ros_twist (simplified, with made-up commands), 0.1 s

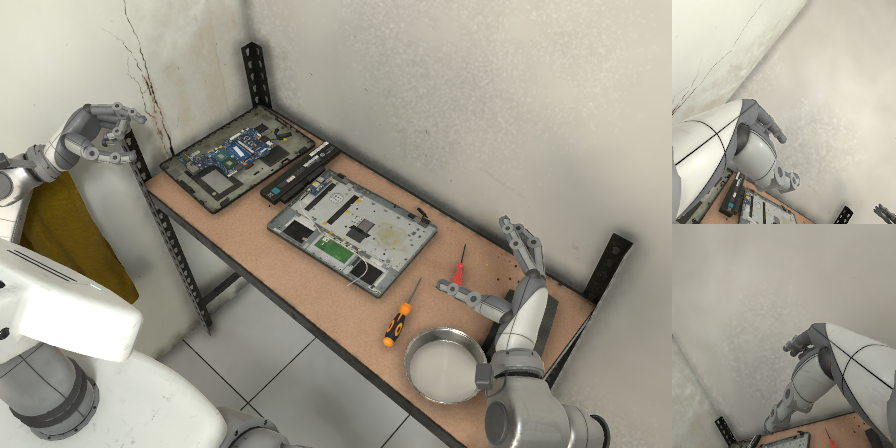R 470 -318 291, 59 80 -10, 76 -51 40, 104, tips 9 -10 133, 25 112 135, 7 113 135, -11 113 131. L 488 271 323, 24 -97 -7, -91 -20 -37, 34, tips 12 -13 134, 16 -79 136, 7 -47 80, -11 -43 71. Camera -41 -362 951, 57 29 -77, 40 -92 -5

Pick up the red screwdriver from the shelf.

right_twist: {linear: {x: 0.000, y: -0.001, z: 0.003}, angular: {x: 0.00, y: 0.00, z: 0.00}}
right_gripper: {position: 0.104}
right_thumb: {thumb_x: 0.000, thumb_y: 0.000, thumb_z: 0.000}
right_index: {index_x: 0.000, index_y: 0.000, index_z: 0.000}
right_middle: {middle_x: 0.000, middle_y: 0.000, middle_z: 0.000}
right_ring: {ring_x: 0.000, ring_y: 0.000, ring_z: 0.000}
left_twist: {linear: {x: 0.000, y: 0.000, z: 0.000}, angular: {x: 0.00, y: 0.00, z: 0.00}}
left_gripper: {position: 0.024}
left_thumb: {thumb_x: 0.005, thumb_y: -0.019, thumb_z: 0.000}
left_index: {index_x: 0.001, index_y: 0.012, index_z: 0.000}
left_middle: {middle_x: 0.000, middle_y: 0.000, middle_z: 0.000}
left_ring: {ring_x: 0.000, ring_y: 0.000, ring_z: 0.000}
